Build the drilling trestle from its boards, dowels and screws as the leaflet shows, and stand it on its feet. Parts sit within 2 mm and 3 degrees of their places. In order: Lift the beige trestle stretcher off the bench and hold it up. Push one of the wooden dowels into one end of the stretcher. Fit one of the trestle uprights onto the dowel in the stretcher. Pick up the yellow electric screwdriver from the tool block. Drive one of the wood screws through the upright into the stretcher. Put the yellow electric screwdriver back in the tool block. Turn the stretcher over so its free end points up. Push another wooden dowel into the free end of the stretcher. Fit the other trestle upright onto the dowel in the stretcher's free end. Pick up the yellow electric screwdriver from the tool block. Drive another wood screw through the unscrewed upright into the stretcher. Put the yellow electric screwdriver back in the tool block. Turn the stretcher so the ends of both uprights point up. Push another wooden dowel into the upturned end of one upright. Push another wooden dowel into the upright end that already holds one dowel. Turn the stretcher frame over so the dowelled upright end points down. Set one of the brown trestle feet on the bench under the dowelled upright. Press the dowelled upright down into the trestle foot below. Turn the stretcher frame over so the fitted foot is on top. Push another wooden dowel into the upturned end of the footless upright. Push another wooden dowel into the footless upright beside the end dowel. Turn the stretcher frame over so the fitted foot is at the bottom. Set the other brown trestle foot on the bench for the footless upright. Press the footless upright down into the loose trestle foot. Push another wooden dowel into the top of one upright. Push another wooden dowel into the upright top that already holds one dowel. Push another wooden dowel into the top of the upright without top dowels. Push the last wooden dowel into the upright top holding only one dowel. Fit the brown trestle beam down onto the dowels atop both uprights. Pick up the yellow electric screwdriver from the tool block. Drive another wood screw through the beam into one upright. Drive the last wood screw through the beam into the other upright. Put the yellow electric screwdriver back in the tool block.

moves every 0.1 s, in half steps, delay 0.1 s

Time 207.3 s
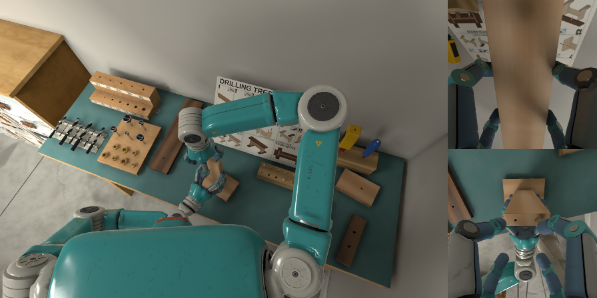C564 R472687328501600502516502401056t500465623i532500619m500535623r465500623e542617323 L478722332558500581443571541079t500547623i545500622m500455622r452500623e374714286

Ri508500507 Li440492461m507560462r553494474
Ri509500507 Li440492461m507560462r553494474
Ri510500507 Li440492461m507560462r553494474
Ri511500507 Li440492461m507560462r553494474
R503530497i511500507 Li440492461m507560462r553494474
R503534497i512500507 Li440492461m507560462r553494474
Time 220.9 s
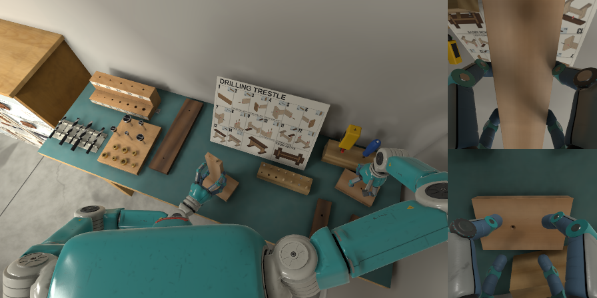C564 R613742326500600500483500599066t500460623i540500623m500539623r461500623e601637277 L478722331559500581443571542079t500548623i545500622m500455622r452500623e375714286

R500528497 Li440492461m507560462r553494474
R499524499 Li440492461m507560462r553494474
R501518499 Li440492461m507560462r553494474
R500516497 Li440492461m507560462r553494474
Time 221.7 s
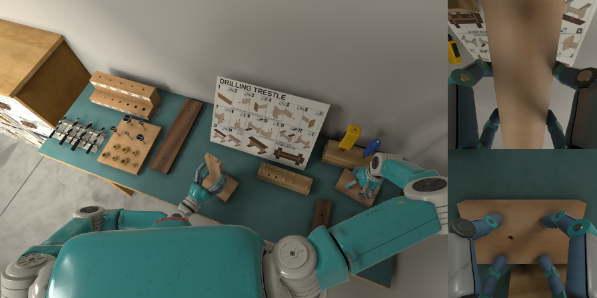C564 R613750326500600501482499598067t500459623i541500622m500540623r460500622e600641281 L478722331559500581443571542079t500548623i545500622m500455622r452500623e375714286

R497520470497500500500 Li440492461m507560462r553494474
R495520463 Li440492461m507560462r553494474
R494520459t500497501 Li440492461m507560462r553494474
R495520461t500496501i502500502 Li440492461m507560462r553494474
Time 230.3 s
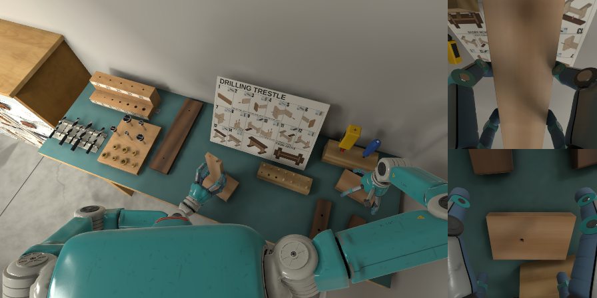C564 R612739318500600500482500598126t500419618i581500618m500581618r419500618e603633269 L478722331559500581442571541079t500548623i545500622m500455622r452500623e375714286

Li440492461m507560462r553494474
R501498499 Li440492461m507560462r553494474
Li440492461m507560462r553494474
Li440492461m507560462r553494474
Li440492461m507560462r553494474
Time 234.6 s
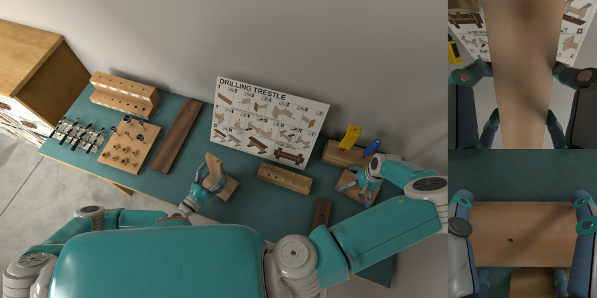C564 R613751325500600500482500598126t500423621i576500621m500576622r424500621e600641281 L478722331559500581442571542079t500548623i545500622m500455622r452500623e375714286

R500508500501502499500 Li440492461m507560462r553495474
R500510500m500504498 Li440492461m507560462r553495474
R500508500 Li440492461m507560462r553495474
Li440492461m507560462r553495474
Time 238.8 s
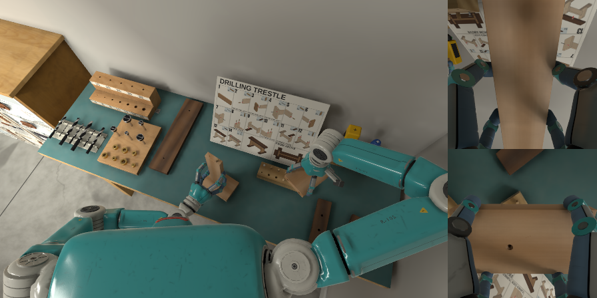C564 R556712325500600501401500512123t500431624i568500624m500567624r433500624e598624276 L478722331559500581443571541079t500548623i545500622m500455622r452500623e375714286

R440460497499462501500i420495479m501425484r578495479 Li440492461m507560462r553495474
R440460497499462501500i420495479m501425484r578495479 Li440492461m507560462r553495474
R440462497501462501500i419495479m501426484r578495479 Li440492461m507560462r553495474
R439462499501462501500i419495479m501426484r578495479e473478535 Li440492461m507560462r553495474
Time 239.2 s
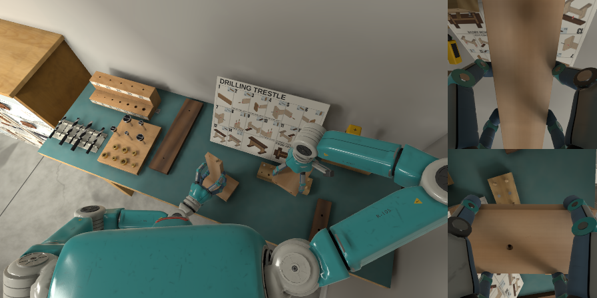C564 R541703325500600500402500479123t500431624i568500624m500567624r433500624e594621285 L478722331559500581442571541079t500548623i545500622m500455622r452500623e375714286

R440462497500462500500i419495479m501426485r578495479 Li440492461m507560462r553495474
R442460499500462500500i419495479m501426485r578495479 Li440492461m507560462r553495474
R442460499500462500500i419495479m501426485r578495479 Li440492461m507560462r553495474
R440462497501462501500i419495479m501426485r578495479 Li440492461m507560462r553495474
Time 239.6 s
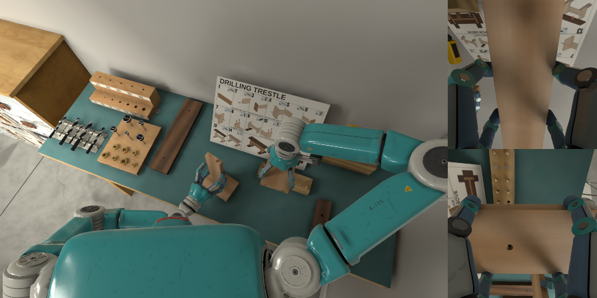C564 R528695325500600501413500451123t500431624i568500624m500567624r433500624e587616293 L478722332559500581443571541079t500548623i545500622m500455622r452500623e375714286

R439462499501462501500i419495479m501426485r578495479 Li440492461m507560462r553495474
R439460499500462500500t500557496i419494479m501427485r578494479 Li440492461m507560462r553495474
R442460499500462500500i419494479m501427485r578494479 Li440492461m507560462r553495474
R442462499500462503500i419494479m501427486r578494479 Li440492461m507560462r553495474
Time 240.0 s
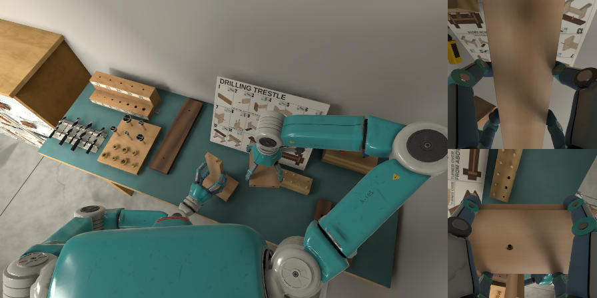C564 R514687325499600501430500428123t500431624i568500624m500567624r433500624e579612300 L478722332559500581443571541079t500547623i545500622m500455622r452500623e375714286

R440462497500462503500i419494479m501427486r578494479e456478528 Li440492461m507560462r553495474
R440462497500462500500i419494479m501427486r578494479 Li440492461m507560462r553495474
R439460499500462500500i419494479m501427486r578494479 Li440492461m507560462r553495474
R441462500501464501500i419494479m501427486r578494479 Li440492461m507560462r553495474
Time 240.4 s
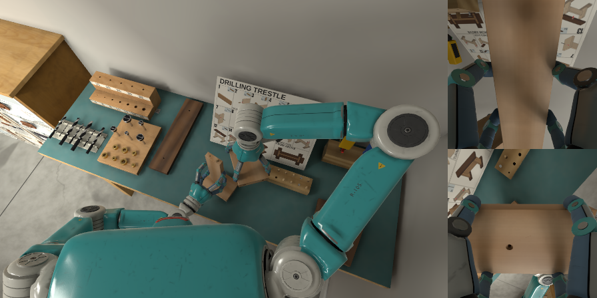C564 R503680325499600501451500413123t500431624i568500624m500567624r433500624e571609305 L478722332559500581442571541079t500547623i545500622m500455622r452500623e375714286

R442462499501464501500i419494479m501428486r578494479 Li440492461m507560462r553495474
R440460497501462501500i419494479m501428486r578494479 Li440492461m507560462r553495474
R440460497501462501500i419494478m501428486r578494479 Li440492461m507560462r553495474
R442462499501462501500i419494479m501428487r577493479 Li440492461m507560462r553495474
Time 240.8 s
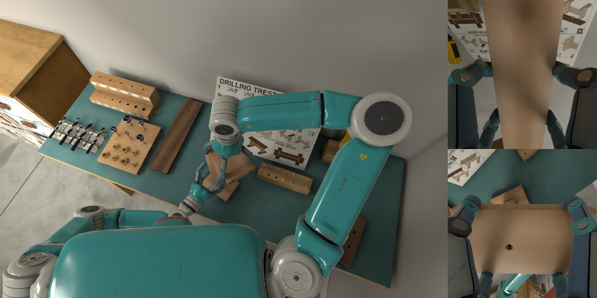C564 R488671325498600501482500402123t500431624i568500624m500567624r433500624e558605312 L478722332559500581443571541079t500547623i545500622m500455622r452500623e375714286

R443464497501462499500i419494479m501428487r577493479 Li440492461m507560462r553495474
R446470497501466499500i419493479m501428487r577493479 Li440492461m507560462r553495474
R456486498501474501500i419493479m501428487r577493479 Li440492461m507560462r553495474
R472500499500480503500i419493479m501429487r577493479 Li440492461m507560462r553495474
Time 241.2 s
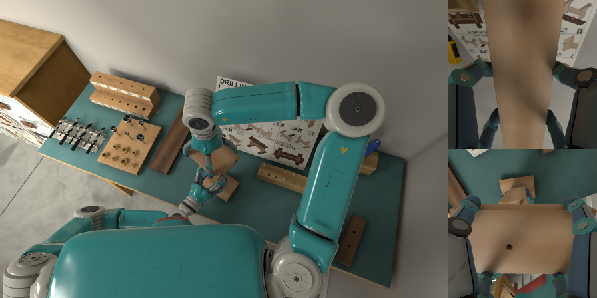C564 R477665325498600501506501400123t500431624i568500624m500567624r433500624e549604315 L478722332559500581443571541079t500547623i545500622m500455622r452500623e375714286

R486508498i419493478m501429487r577493479e485502505 Li440492461m507560462r553495474
R494508497500496500500i419493478m501429487r577493479 Li440492461m507560462r553495474
Ri419493478m501429487r577493479 Li440492461m507560462r553495474
R501500499i419493478m501429487r577493479 Li440492461m507560462r553495474
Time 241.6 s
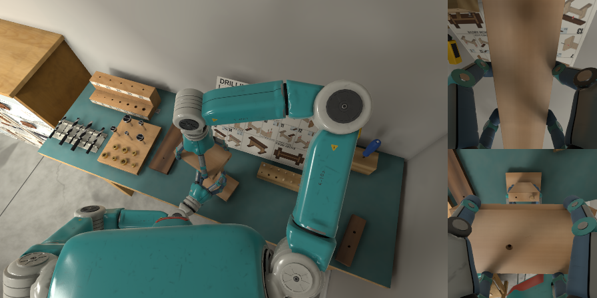C564 R473667325497600501516501401123t500431624i568500624m500567624r433500624e546605316 L478722332559500581443571541079t500547623i545500622m500455622r452500623e375714286

Ri419493478m501429487r577493479 Li440492461m507560462r553495474
Ri419493479m501430488r577493480 Li440492461m507560462r553495474
R501498499i419493478m501430488r577492479 Li440492461m507560462r553495474
R504504501i419493478m501430488r577492479 Li440492461m507560462r553495474
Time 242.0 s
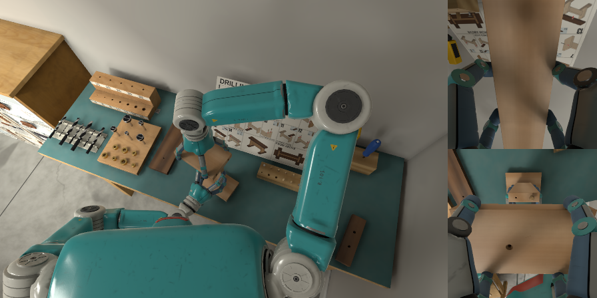C564 R473667325497600501516501401123t500431624i568500624m500567624r433500624e546605316 L478722332559500581443571541079t500547623i545500622m500455622r452500623e375714286

R509516508i419492478m501430488r577492479 Li440492461m507560462r553495474
R514532518i419492478m501430488r577492479 Li440492461m507560462r553495474
R518544522500500497500i419492478m501430488r577492479 Li440492461m507560462r553495474
R518548522i419492478m501430488r577492479 Li440492461m507560462r553495474
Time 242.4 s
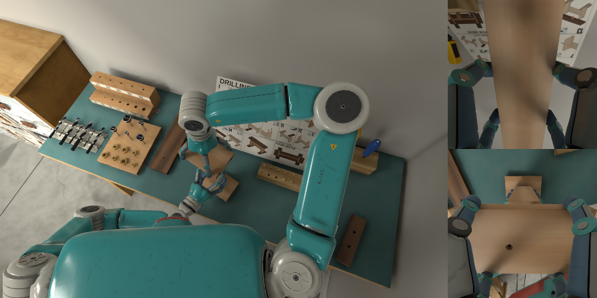C564 R476674329498600501516501401123t500431624i568500624m500567624r433500624e547609318 L478722332559500581443571541079t500547623i545500622m500455622r452500623e375714286

R514544518i419492478m501431488r577492479 Li440492461m507560462r553495474
R510534509i419492478m501431488r577492479 Li440492461m507560462r553495474
R506524503i419492478m501431489r577492479 Li440492461m507560462r553495474
R501512499i419492478m501431489r577492479 Li440492461m507560462r553495474
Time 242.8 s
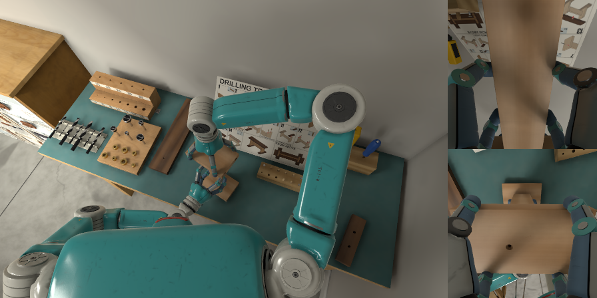C564 R478683332499600501516501401123t500431624i568500624m500567624r433500624e548613320 L478722332559500581443571541079t500548623i545500622m500455622r452500623e375714286

R500504497t500558495i419492478m501431489r577492479 Li440492461m507560462r553495474
Ri419492478m501431489r577491479 Li440492461m507560462r553495474
Ri419492478m501431489r577491479 Li440492461m507560462r553495474
Ri419492478m501432489r577491479 Li440492461m507560462r553495474
Ri419491478m501432489r577491479 Li440492461m507560462r553495474
R499498499i419491478m501432489r577491479 Li440492461m507560462r553495474
R499502499i419491478m501432490r577491479 Li440492461m507560462r553495474
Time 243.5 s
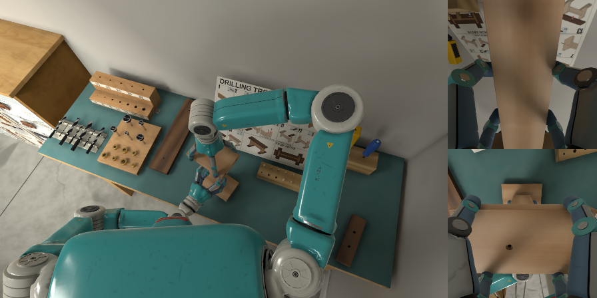C564 R478684332499600501516501401123t500431624i568500624m500567624r433500624e548614320 L478722332559500581443571541079t500548623i545500622m500455622r452500623e375714286

R501506499i419491478m501432490r577491479 Li440492461m507560462r553495474
R501508499i419491478m501432490r577491479 Li440492461m507560462r553495474
R500508497i419491478m501433490r577491479 Li440492461m507560462r553495474
R500506497i419491478m501433490r577491479 Li440492461m507560462r553495474
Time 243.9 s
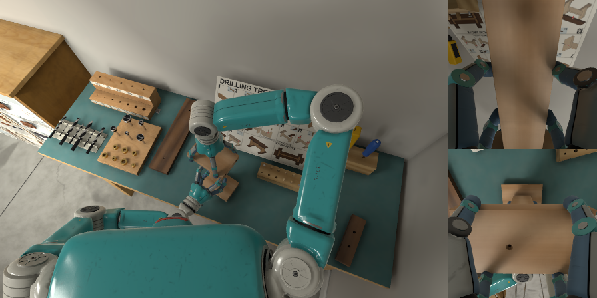C564 R478686332499600501516501401123t500431624i568500624m500567624r433500624e548615321 L478722332559500581443571541079t500548623i545500622m500455622r452500623e375714286

R500508497i419491478m501433490r577491479 Li440492461m507560462r553495474
R503510497i419491478m502433490r577491479 Li440492461m507560462r553495474
R503512497i419491478m502433490r577490479 Li440492461m507560462r553495474
R503514497i419491478m502433490r577490479 Li440492461m507560462r553495474
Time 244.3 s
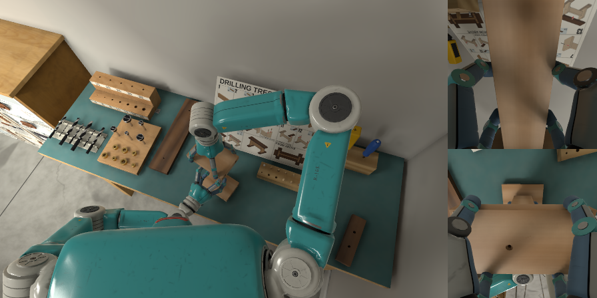C564 R478687332498600501516501401123t500431624i568500624m500567624r433500624e548616321 L478722331559500581443571541079t500547623i545500622m500455622r452500623e375714286

R503518497i419491478m502433491r577490480 Li440492461m507560462r553495474
R503520497i419490478m502434491r577490480 Li440492461m507560462r553495474
R503522497i420490478m502434491r577490479 Li440492461m507560462r553495474
R503524497t500555497i419500479m500422481r579500478 Li440492461m507560462r553495474
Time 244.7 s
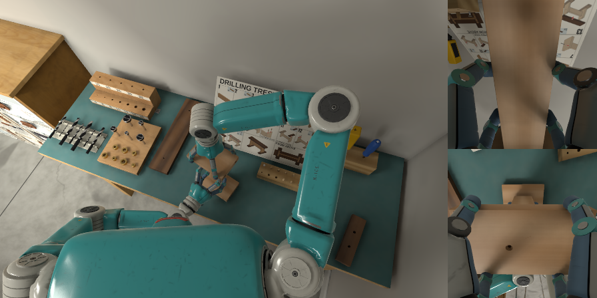C564 R477688332498600501516501401123t500431624i568500624m500568624r433500624e548616322 L478722332558500581443571541079t500547623i545500622m500455622r452500623e375714286

R506528497 Li440492461m507560462r553495474
R501496499500500500500 L500498500500500500500i440492461m507560462r553495474
R504496498 Li440492461m507560462r553495474
L500498500i440492461m507560462r553495474
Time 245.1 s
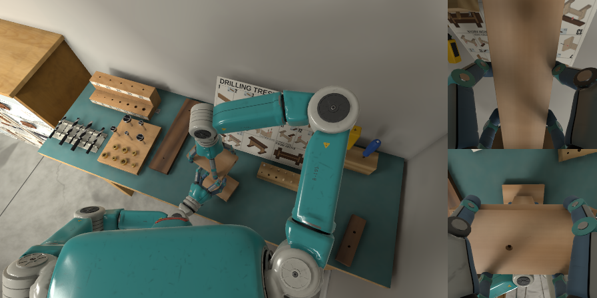C564 R477688332499600501516501401123t500431624i568500624m500567624r433500624e547616322 L478722331559499581444572541079t500547623i545500622m500455622r452500622e375714286

R501498496500500500500 Li440492461m507560462r553495474
Li440492461m507560462r553495474
Li440492461m507560462r553495474
Rt500554498i422500482m500425484r577500481 Li440492461m507560462r553495474
R504500496t500526504i459500503m500461503r540500502 Li440492461m507560462r553495474
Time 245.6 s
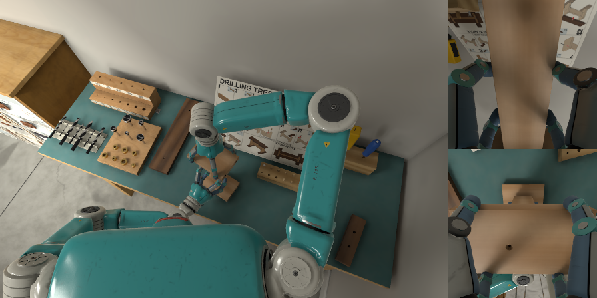C564 R477688332498600501516501401123t500431624i568500624m500567624r433500624e548616322 L478722332558500581443571541079t500547623i545500622m500455622r452500622e375714286

R504502496t500499500i500500501m500500501r500500501 Li440492461m507560462r553495474
Rt500498500i501500500m500501500r499500500 Li440492461m507560462r553495474
R501500496499500499500t500498500i502500500m500502500r498500500 Li440492461m507560462r553495474
Rt500498501i502500500m500501500r499500500 Li440492461m507560462r553495474
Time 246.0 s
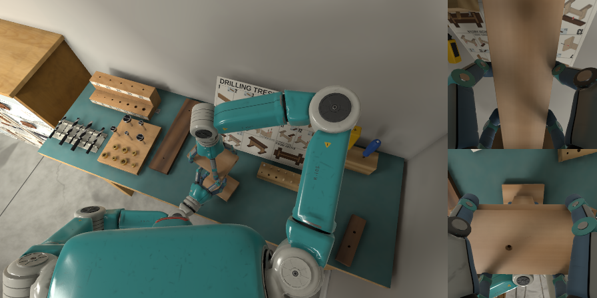C564 R478688332498600501516501401126t500427623i572500623m500571623r429500623e548616321 L478722332558500581443571541079t500547623i545500622m500455622r452500622e375714286

R501496499t500495498i505500498m500505498r495500498 Li440492461m507560462r553495474
R501492499i505500497m500506497r494500497 Li440492461m507560462r553495474
R500484497t500497497i505500497m500507496r494500497 Li440492461m507560462r553495474
R499474499t500500499i502500499m500503498r498500499 Li440492461m507560462r553495474
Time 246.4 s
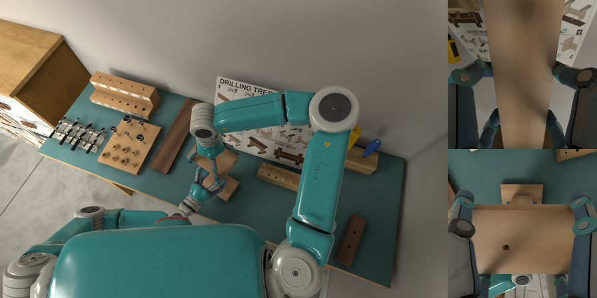C564 R478688332499600500516501401126t500423622i576500622m500575622r425500622e548616321 L478722332558500581443572541079t500547623i545500622m500455622r452500622e375714286

R500464500i499500500m500499500 Li440492461m507560462r553495474
R500462500m500498501 Li440492461m507560462r553495474
R500470497m500499501 L501496499i440492461m507560462r553495474
R500482497 Li440492461m507560462r553495474
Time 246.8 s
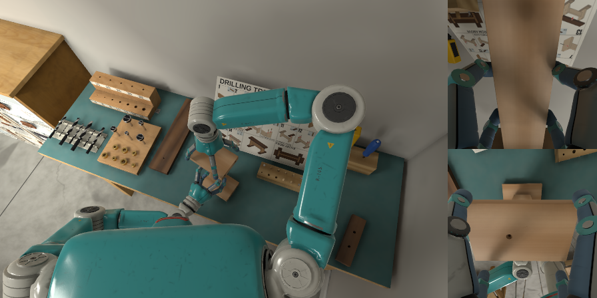C564 R478681332499600501516501401126t500423621i576500621m500577621r423500621e549613320 L478722332558500581443572541079t500547623i545500622m500455622r452500622e375714286

R501490499 Li440492461m507560462r553495474
Li440492461m507560462r553495474
Li440492461m507560462r553495474
Ri502500499m500498501 Li440492461m507560462r553495474
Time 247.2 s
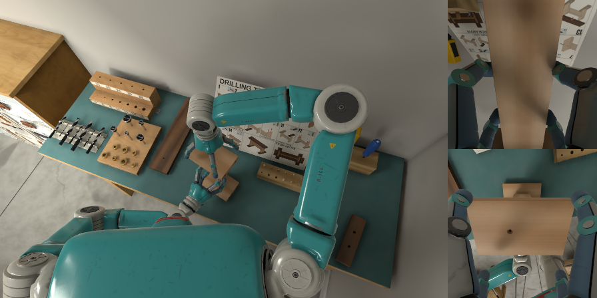C564 R478679332499600500516501401126t500423621i576500621m500577621r423500621e549612319 L478722332558500581443572541079t500547623i545500622m500455622r452500622e374714286

R504498498500502500500t500509502i493500502m500489502r509500502 Li440492461m507560462r553495474
R513496501500506500500t500512502i490500502m500487502r512500502 Li440492461m507560462r553495474
R529490504500514500500t500511502i491500502r510500502 Li440492461m507560462r553495474
R544486508500522500500i488500501m500488500r512500501 Li440492461m507560462r553495474
R559484510500528500500t500506501i486500501m500488500r513500501 Li440492461m507560462r553495474
